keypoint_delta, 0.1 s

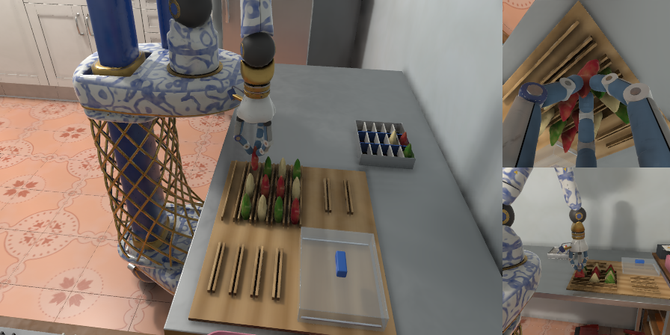R 20 543 814, 0 100 -1, 98 0 20, 10, tips 0 -13 147, 11 7 147, -12 7 146. Base. Camera 629, 1 60 80, 100 -2 0

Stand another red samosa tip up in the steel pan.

R519465509510500502490500498t500505498i496497498m504498498 B500500500
